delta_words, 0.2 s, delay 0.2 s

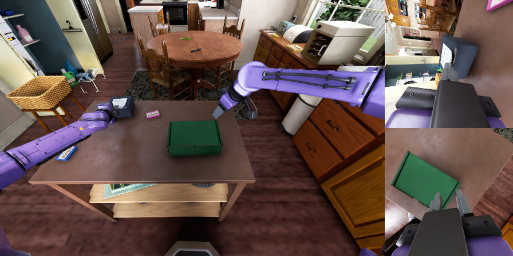R 112 379 458, -29 90 32, 73 -1 69, 36. L -399 460 593, -12 38 92, 5 93 -38, 0. Base. Head 2 46. Camera 1350, 0 72 70, 100 0 0

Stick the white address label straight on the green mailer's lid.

R right 0 L up 27 near 1 tipaway 0 B500500500
